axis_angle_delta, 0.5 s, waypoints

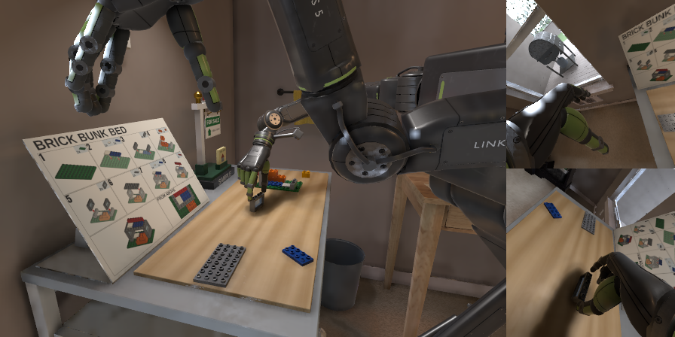R 426 -325 59, 1 1 -100, 57 82 2, 46, tips 15 4 124, 15 88 125, 7 43 74, -10 40 66, -22 39 60. L 582 135 337, 0 0 -100, -100 0 0, 96, tips 15 12 123, 21 -106 124, 4 -106 125, -13 -107 122, -28 -104 102. Base. Camera 510 443 348, -9 -96 -27, -100 9 0

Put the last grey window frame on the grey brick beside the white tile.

right position: 0.1 -0.1 -1.9; rotation: 0.11 0.13 0.98 0.4; gripper: 2.3; thumb: 0.1 3.0 -0.4; index: 0.2 -3.1 -0.5; middle: 0.0 0.0 -0.3; ring: 0.0 0.0 -0.3; little: 0.1 0.0 -0.3
left position: 0.0 0.0 0.0
base: 0.0 0.0 0.0
